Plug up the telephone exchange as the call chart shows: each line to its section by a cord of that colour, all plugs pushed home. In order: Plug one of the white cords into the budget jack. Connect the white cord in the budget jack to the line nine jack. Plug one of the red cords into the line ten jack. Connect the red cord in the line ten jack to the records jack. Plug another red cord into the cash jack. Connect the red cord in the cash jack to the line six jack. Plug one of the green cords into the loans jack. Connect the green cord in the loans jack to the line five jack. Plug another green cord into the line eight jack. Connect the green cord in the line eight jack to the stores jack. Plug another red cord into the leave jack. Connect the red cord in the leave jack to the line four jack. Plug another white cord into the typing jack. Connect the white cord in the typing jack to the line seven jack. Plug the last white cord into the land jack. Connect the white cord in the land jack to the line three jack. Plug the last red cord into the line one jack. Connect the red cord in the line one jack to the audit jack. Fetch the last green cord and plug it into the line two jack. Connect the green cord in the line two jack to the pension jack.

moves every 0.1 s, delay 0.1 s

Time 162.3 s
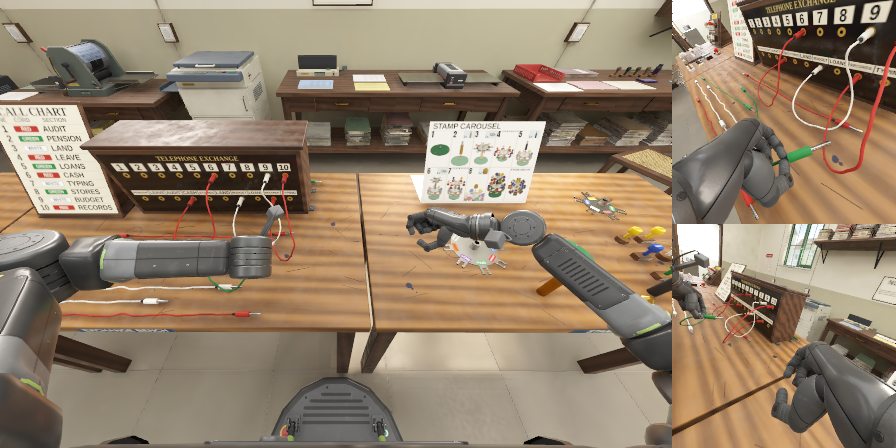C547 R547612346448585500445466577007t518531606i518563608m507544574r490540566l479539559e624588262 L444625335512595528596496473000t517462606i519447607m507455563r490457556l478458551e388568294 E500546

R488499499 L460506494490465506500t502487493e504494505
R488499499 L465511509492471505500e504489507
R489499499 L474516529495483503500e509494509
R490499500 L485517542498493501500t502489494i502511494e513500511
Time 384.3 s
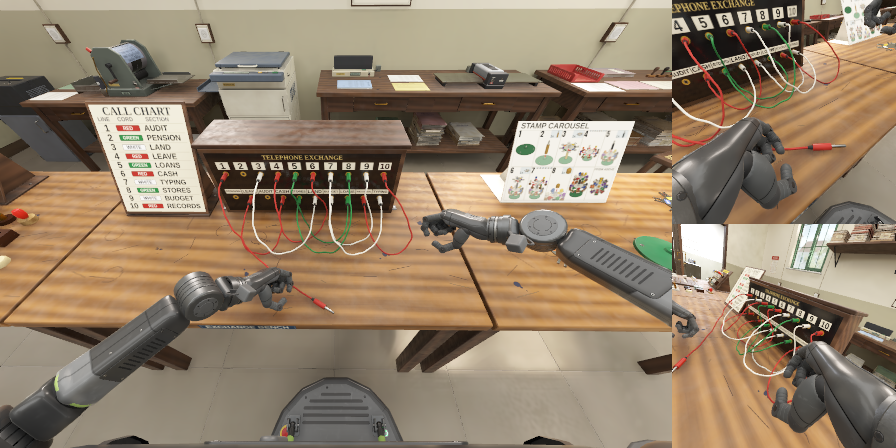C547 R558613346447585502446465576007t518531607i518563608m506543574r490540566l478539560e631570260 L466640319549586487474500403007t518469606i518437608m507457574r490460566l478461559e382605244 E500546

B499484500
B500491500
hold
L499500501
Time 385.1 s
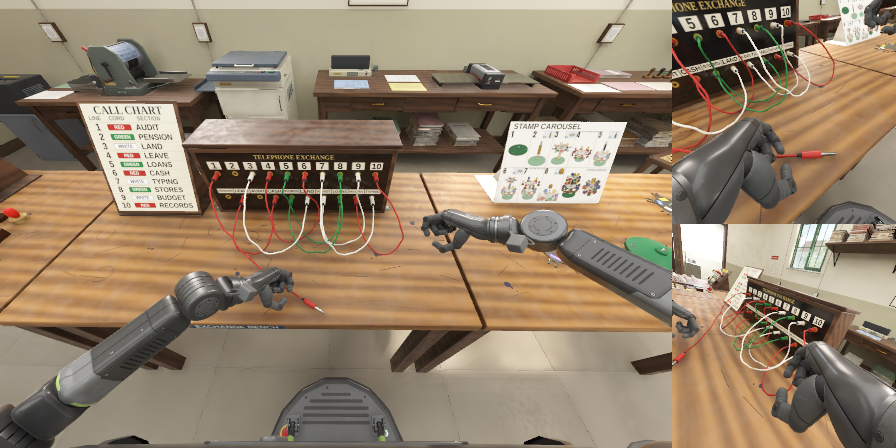C547 R558613346447585501446465576007t518531607i518563608m506543574r490540566l478539560e632570260 L467640319549586487474500403007t518469606i518437608m507457574r490460566l478461559e383605244 E500546

hold
hold
L500501503500505500500
L501502506500510500500
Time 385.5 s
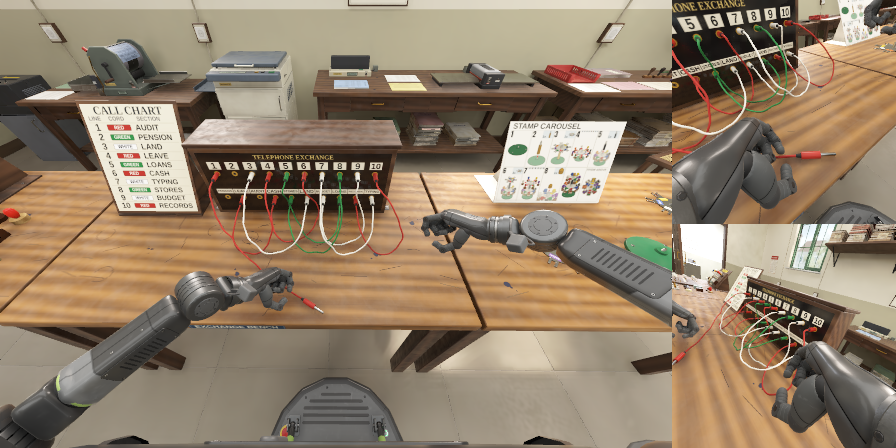C547 R558613346448585502446465576007t518531607i518563608m506543574r490540566l478539560e632570260 L467640319549586486472500404007t518469606i518437608m507457574r490460566l478461559e383605245 E500546

L501504508500515500500
L501504509500516500500
L501503508500514500500
L501502506500510500500
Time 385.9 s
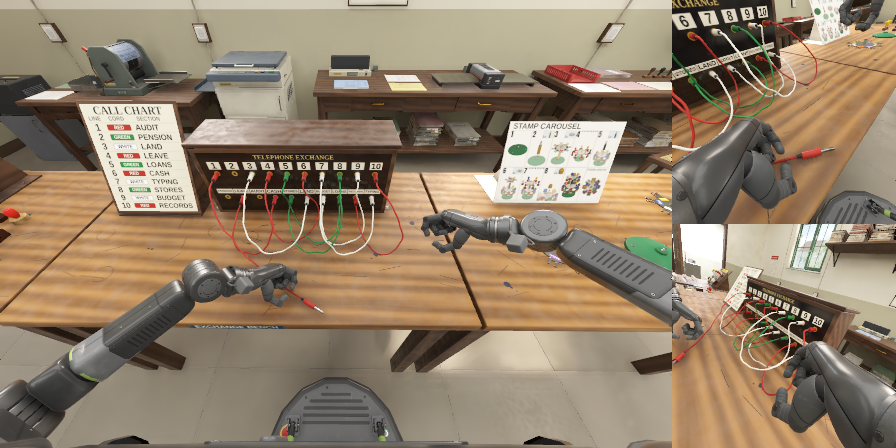C547 R558613346448585501445465576007t518531607i518563608m506543574r490540566l478539560e632570260 L468642322545586476453500412007t518469606i518437608m507457574r490460566l478461559e383603253 E500546

L500501502500506500500
hold
hold
hold
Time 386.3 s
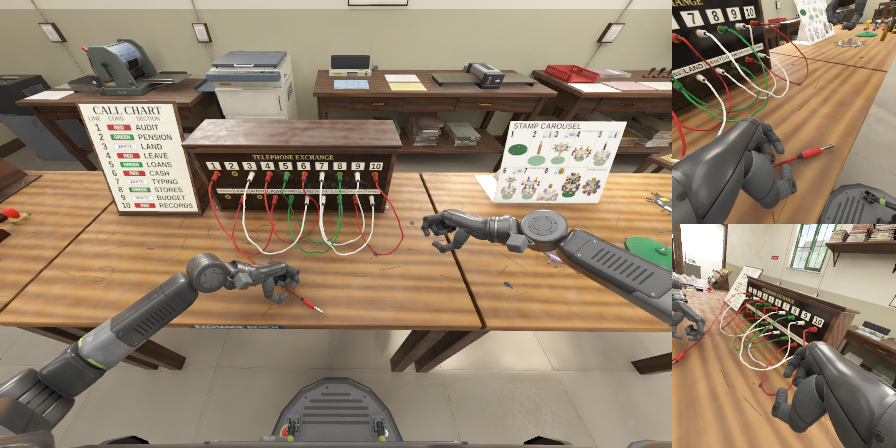C547 R558613346448585502446465576007t518531607i518563608m506543574r490540566l478539560e632570260 L468642323543586474448500415007t518469606i518437608m507457574r490460566l478461559e384603255 E500546

L509505498
L518512497500501500500
L519515496
L514515497500501500500
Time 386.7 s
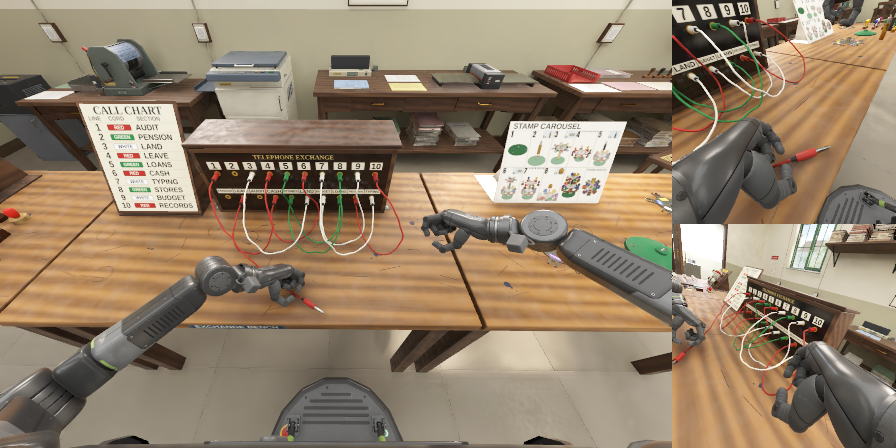C547 R558613346448585501446465576007t518531607i518563608m506543574r490540566l478539560e632570260 L473646322543586473447500415007t518469606i518437608m507457574r490460566l478461559e387607256 E500546

L507515498500501500500
L502514499
L499508500
hold
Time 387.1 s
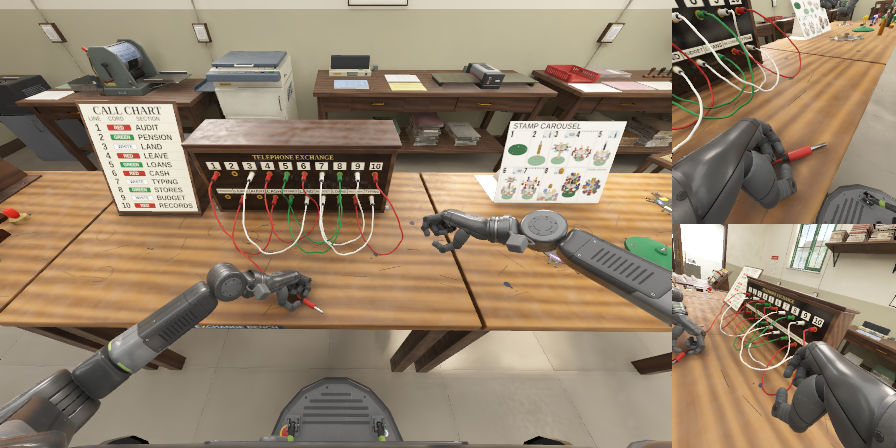C547 R558613346448585502446465576007t518531607i518563608m506543574r490540566l478539560e632570260 L475651322543586473446500416007t518469606i518438607m507457574r490460566l478461559e389609256 E500546

L499502499
Lt499498501i500502501
Lt499496501i500504501
Li500505500
Lt500496500i501505500
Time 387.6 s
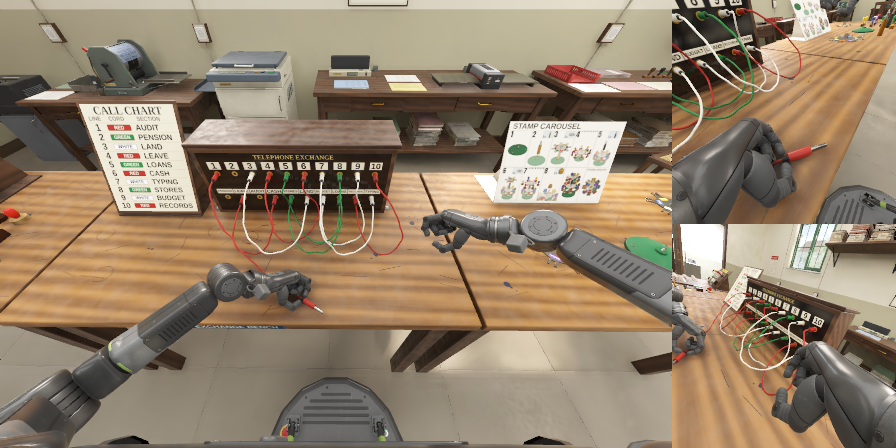C547 R558613346447585502446465576007t518531607i518563608m506543574r490540566l478539560e632570260 L475651322543586473446500416002t518466607i518441608m507457574r490460566l478461559e389609256 E500546

Li501505500
Lt499498500i500505500
Lt499498500i500505500
Lt499499499i500503499r500500499
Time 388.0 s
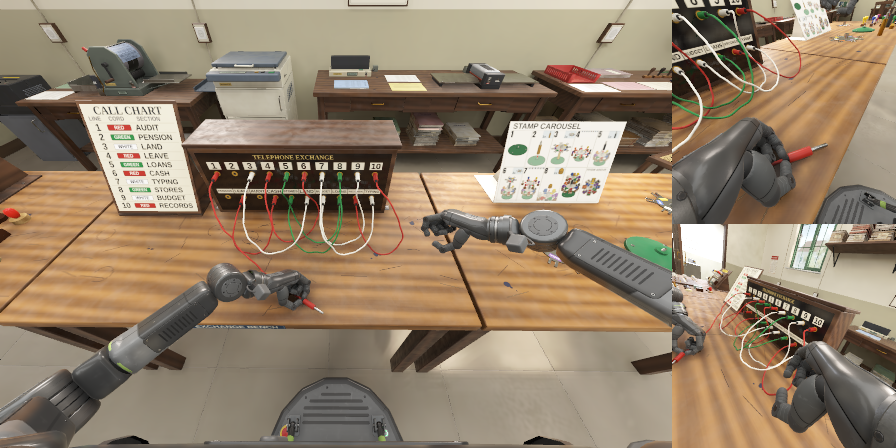C547 R558613346447585502446465576007t518531607i518563608m506543574r490540566l478539560e632570260 L475651322543586473446500416000t518464607i519446608m507457574r490460566l478461559e389609256 E500546

Lt500495497i501506497m500500497r500500497l501499498
Lt500491495i502509495
Lm500500497r500500497l501499497
L499498499m500500497r500500497
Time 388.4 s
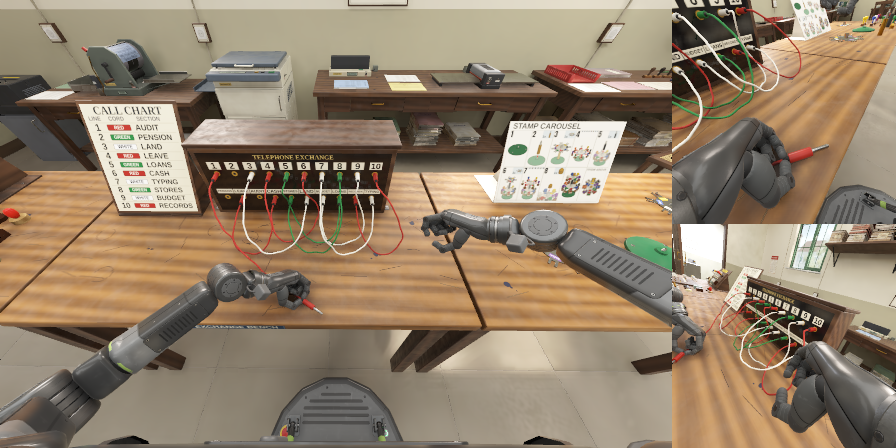C547 R558613346447585502446465576007t518531607i518563608m506543574r490540566l478539560e632570260 L475651321543586473446500416000t519464606i520447608m507457571r490460563l479460557e389609256 E500546

L499494500m500500497l501500498
L499488500t500493497i500507496m500500497r500500497l500500498
L499482500t500495498i499504498m500500497l500500498
L499477500t500496498m500500497r500499497l500500498
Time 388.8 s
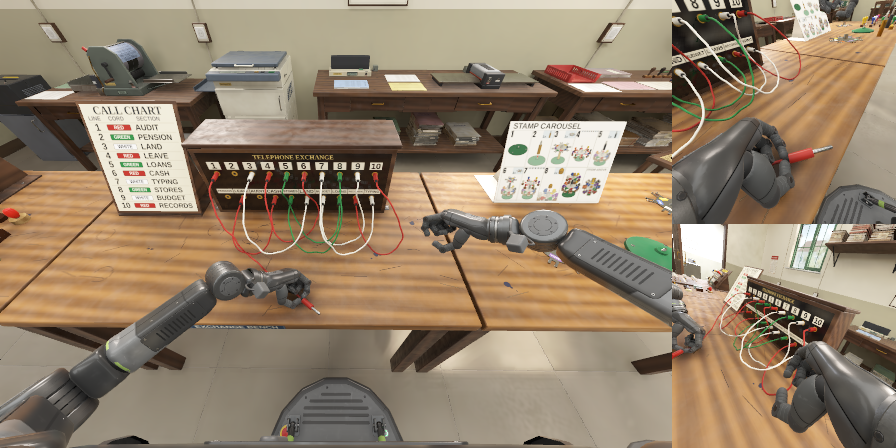C547 R558613346447585501446465576007t518531607i518563608m506543574r490540566l478539560e632570260 L475647321543586473446500416000t518464606i520447608m507457567r490460560l479460554e388608256 E500546

L499475500l500499498
L500483500m500499498
Lr500499499l500499499
hold
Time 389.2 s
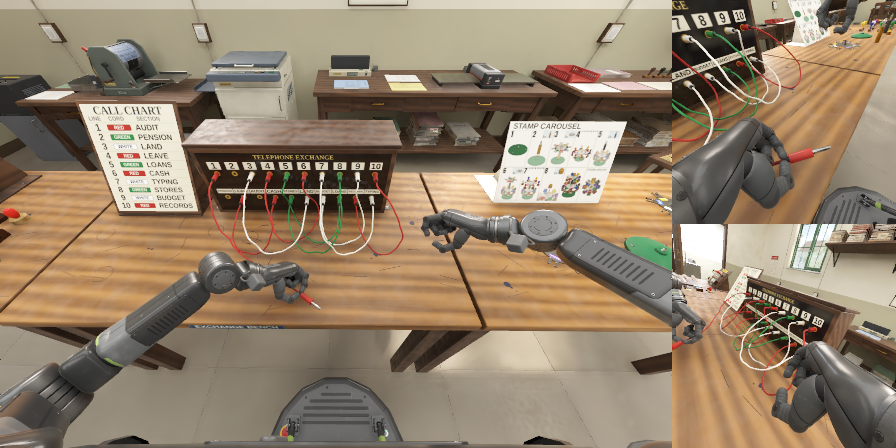C547 R558613346447585502446465576007t518531607i518563608m506543574r490540566l478539560e632570260 L475641321543586473446500416000t517464606i519447608m507456564r490459558l478459552e387606258 E500546

hold
hold
hold
Lt501494497i501506497r500499499e497495503
Lt501493497m500499499e490486509
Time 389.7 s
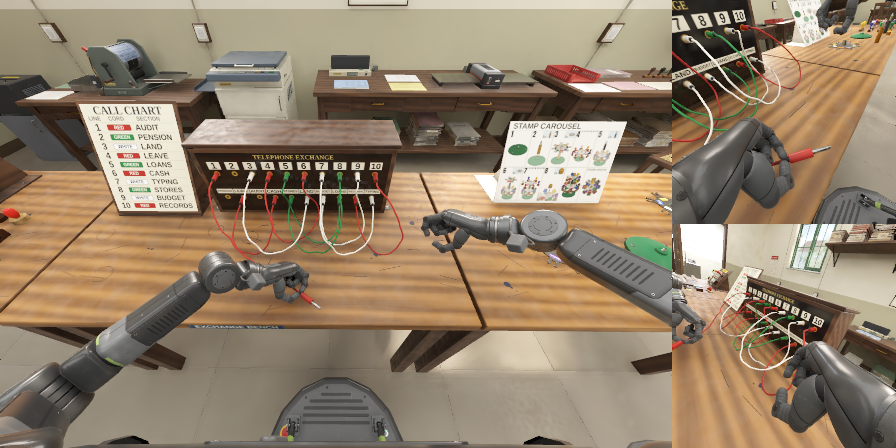C547 R558613346448585501446465576007t518531607i518563608m506543574r490540566l478539560e632570260 L475641321543586473446500416000t517464606i519447608m507456564r490458557l478459552e387605258 E500546

Ll500499499e486478514
Le486475515
Le488476514
Le490477514
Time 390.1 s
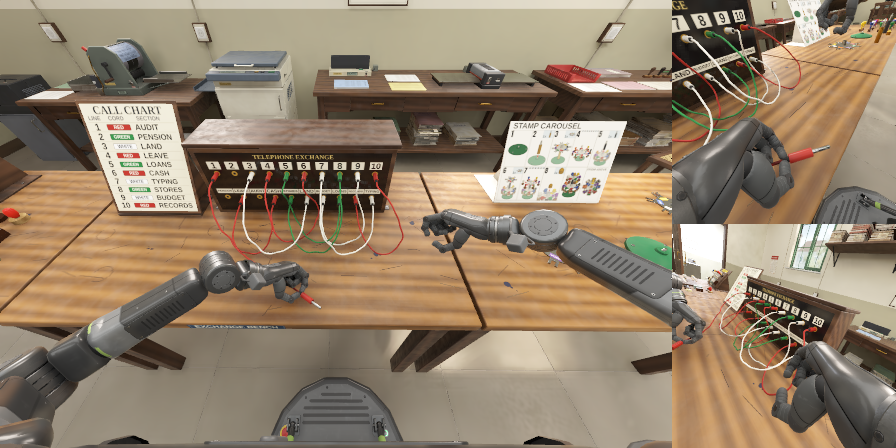C547 R558613346448585502445465576007t518531607i518563608m506543574r490540566l478539560e632570260 L475641321543586473446500416000t517464606i519447608m507455563r490457557l478458551e381596264 E500546

Le491477514
Le493477514
Le494478514
Le496479513
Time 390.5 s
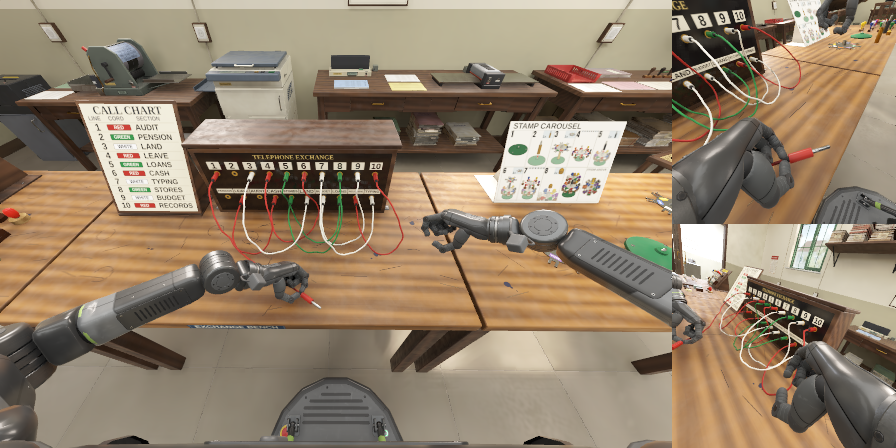C547 R558613346448585502445465576007t518531607i518563608m506543574r490540566l478539560e632570260 L475641321543586473446500416000t517464606i519447608m507455563r490457557l478458551e378586270 E500546

Le497480512
R499499500 L496498501499496501500
R497500500 L491497501498489502500e494493496
R496499499 L486495501498480503500
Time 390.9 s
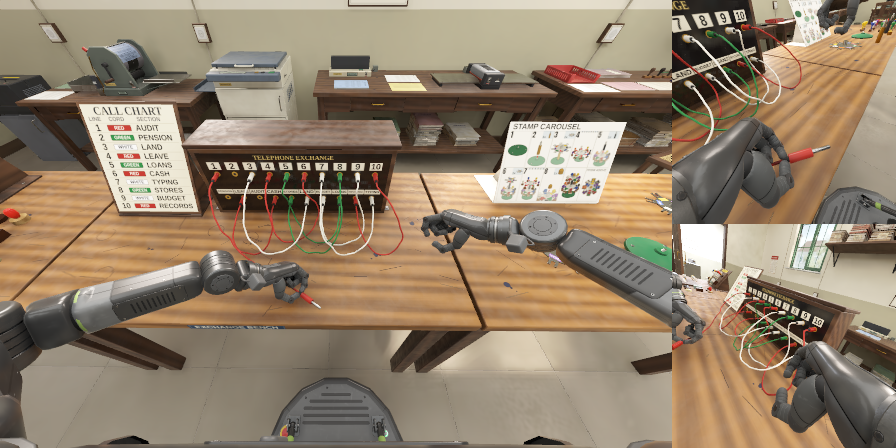C547 R558613346448585501446465576007t518531607i518563608m506543574r490540566l478539560e632570260 L474641322543586474450499414000t517464606i519447608m507455563r490457557l478458551e376581271 E500546

R495498499 L481493502498472505500
R494498499 L477491504497467506500
R493499500 L475490505497464506500t501492496i502507496m500500499r499499499
R493499500 L475490506497462506500t501491496i502508495
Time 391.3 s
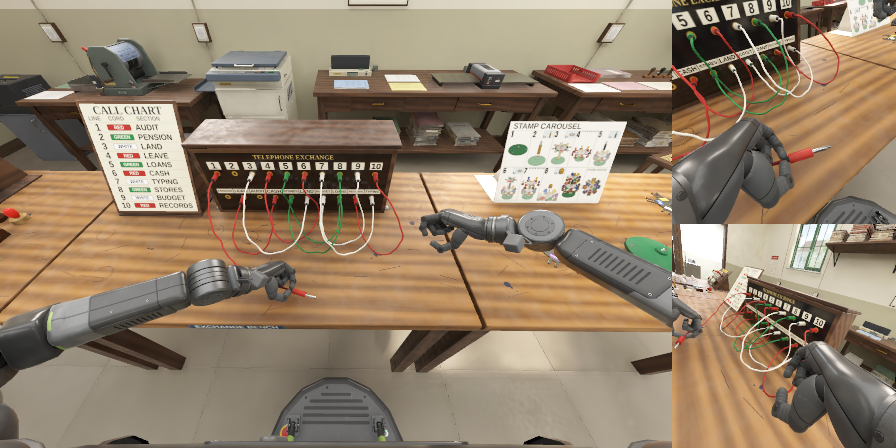C547 R556613346448585502445465576007t518531607i518563608m506543574r490540566l478539560e632570261 L466638323545589488488493401000t517464606i519447608m507455563r490457557l478458551e374583264 E500546

R493499500 L475491506497461506500t501490495i501509494
R492499500 L476491505497462506500t501489494i499510493e510513508
R491499500 L476491505496462507500t502488493i499511493e514514514
R491498501 L477491505496463507500t503486492i499512492e519516519
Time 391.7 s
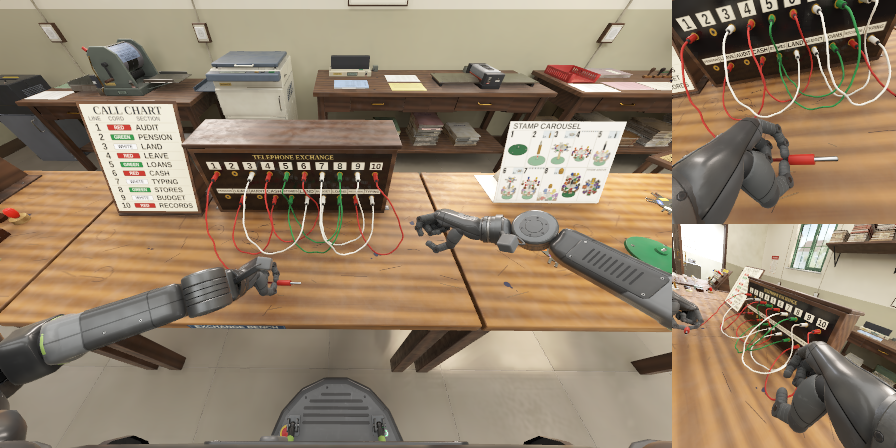C547 R553612346447585501445465576007t518531607i518563608m506543574r490540566l478539560e631571262 L456634326538592508542490410000t516463606i522448607m507455562r489457556l478458551e377588266 E500546

R491498501 L477491505496463507500e522518521
R490499500 L477492505496463507500e524518523
R489499500 L479492505495464507500e524512525
R490499500 L483493506496469506500e514485535
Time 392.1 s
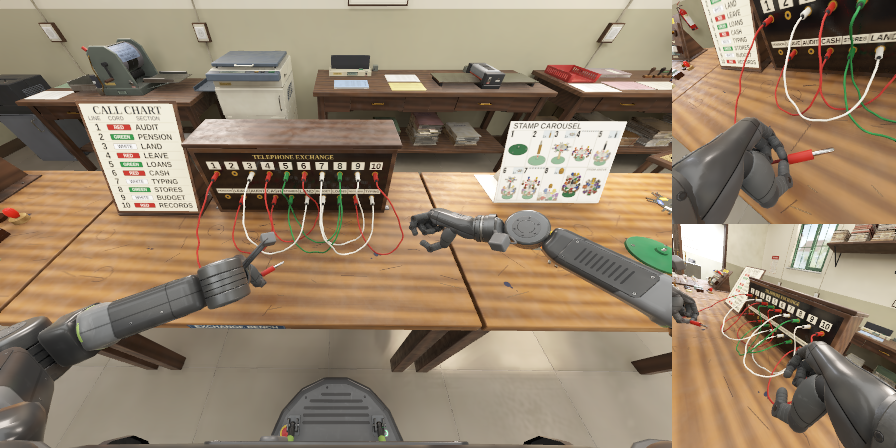C547 R549612346448585501445465576007t518531607i518563608m506543574r490540566l478539560e630571264 L445630328523595519583492444000t516463606i519448607m507455562r489457556l478458551e386594274 E500546

R492498500 L486494505497474505500e504458542
R493499500 L485495505497478504500e501448539
R493499499 L485495505497479504500e504454531
R492499499499500500500 L482496509497476504500e508462526
